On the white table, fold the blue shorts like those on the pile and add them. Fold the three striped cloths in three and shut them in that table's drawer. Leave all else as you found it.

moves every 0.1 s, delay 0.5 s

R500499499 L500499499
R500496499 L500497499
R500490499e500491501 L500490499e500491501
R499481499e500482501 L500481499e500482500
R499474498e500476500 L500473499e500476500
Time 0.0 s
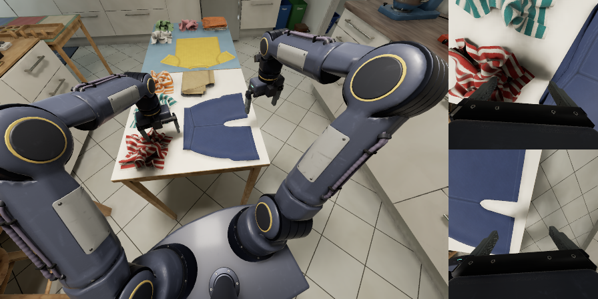C557 R538616374500600500592500539110e563538302 L440633353500600500592500539110e433546280 E477557

R500472498e499477500 L499473498e500477499
R500474499e499478500 L499475499e500478500
R499479499e500479502 L500480499e500479501
R499488499e500482503 L500488499e500483503
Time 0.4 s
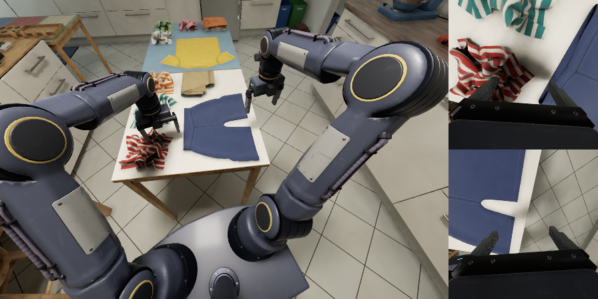C557 R538615374500600500592500539110e563540302 L440633353500600500592500539110e433547280 E477557

hold
hold
hold
hold
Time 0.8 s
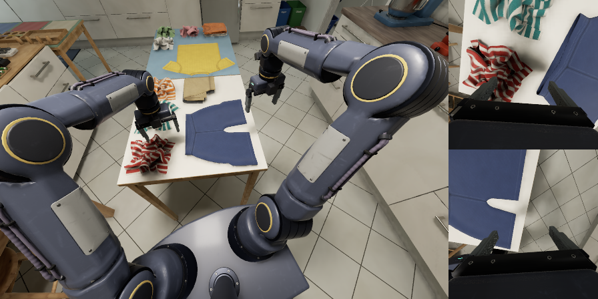C557 R538614374500600500592500539110e563539302 L440632353500600500592500539110e433546280 E477557

L500498499
B502500494
B507500480
B514500461
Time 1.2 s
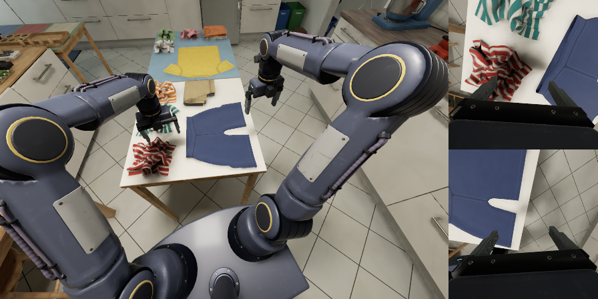C557 R538616374500600500592500539110e563538302 L440634353500600500592500539110e433546281 E477557

B519499446
R500499500 B521499439
B520499441
B516500453
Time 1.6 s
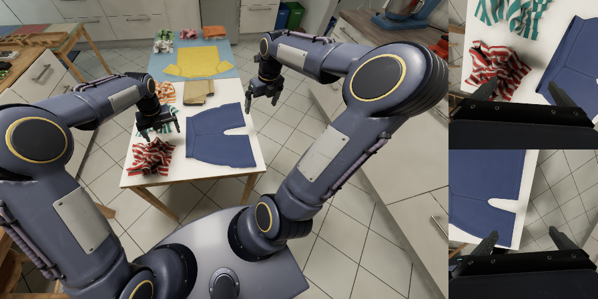C557 R538616374500600500592500539110e562538303 L440633353500600500592500539110e432546280 E477557

B510500470
hold
hold
hold
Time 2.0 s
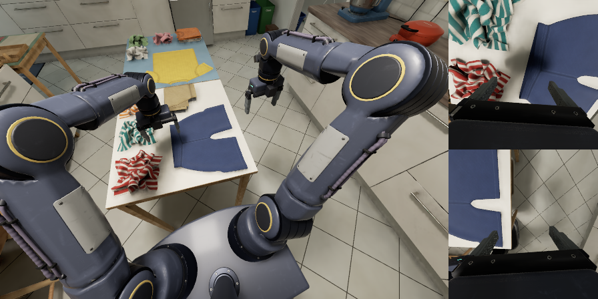C557 R538616374500600500592500539110e562538302 L440634353500600500592500539110e432546278 E477557

hold
hold
R490505505500493500495 L498502502500507500495
R481510510500486500490 L496505504500515500490
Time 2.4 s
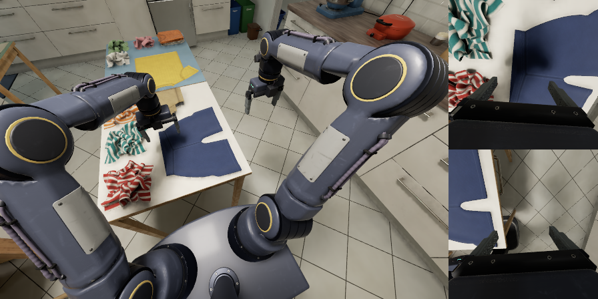C557 R538616374500600500592500539110e563538302 L440633353500600500592500539110e433546280 E477557

R476514514500482500500 L494507506500519500500
R477513514500482500490 L494506506500519500485
R477513513500482500500 L495505505500519500500
R477513513501483500495 L495506505500519500495
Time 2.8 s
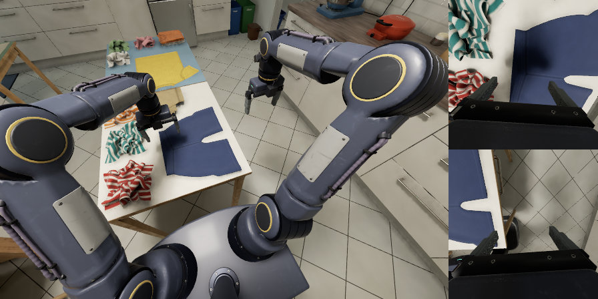C557 R538616374500600500592500539110e563538302 L440633353500600500592500538110e433546281 E477557

R476513513501483500500 L494507505501519500500
R476512513501482500495 L494506506501518500495
R477513513500482500500 L495506505500518500500
R477514514500482500495 L495506506500519500495
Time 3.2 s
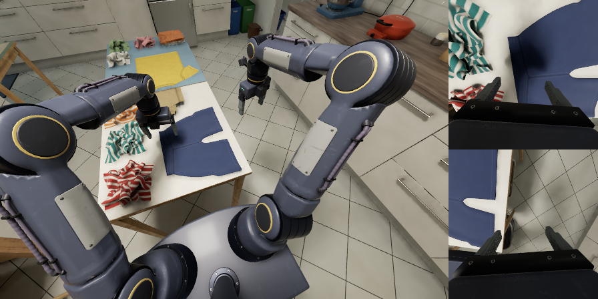C557 R528622380500600499579501561095e560541310 L438636356500600500599500513095e431548283 E477557

R477513513500483500500 L495506506500519500500
R477512513501483500495 L495506506500518500495
R477513513501483500500 L495507505500518500500
R476513514500482501495 L494506506500519500495
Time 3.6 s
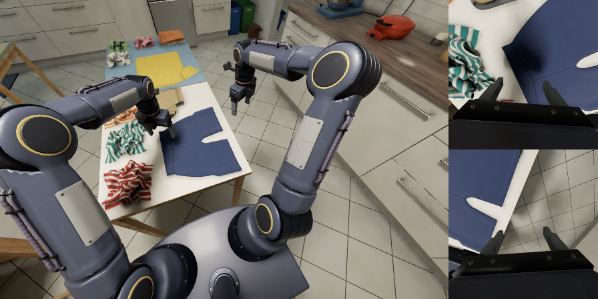C557 R518627386500600500561500579085e556546319 L436639359500600500599500486085e428551286 E477557

R477513513500482500500 L494506505500519500500
R477513514500482500495 L495507506500519500495
R477513513501483500500 L495506506501518500500
R477513513501483500495 L495506505500518500495
